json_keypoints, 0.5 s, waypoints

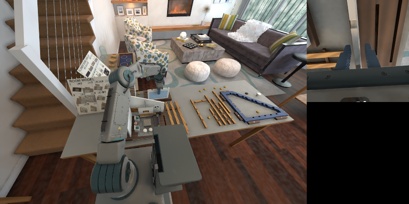R -212 -587 119, 0 0 -100, 4 -100 0, 28. Base. Head -97 49. Camera -86 72 741, -8 -66 -75, -99 12 0
{"arm": {"points": [-212.0, -587.2, 239.4, -213.0, -562.9, 119.4, -211.1, -611.1, 119.3]}, "base": [0.0, 0.0, 0.000], "head": [-1.692, 0.849]}

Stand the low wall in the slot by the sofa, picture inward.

{"arm": {"points": [-212.5, -587.4, 253.3, -212.7, -577.3, 133.3, -211.8, -597.3, 133.3]}, "head": [-1.691, 0.849]}
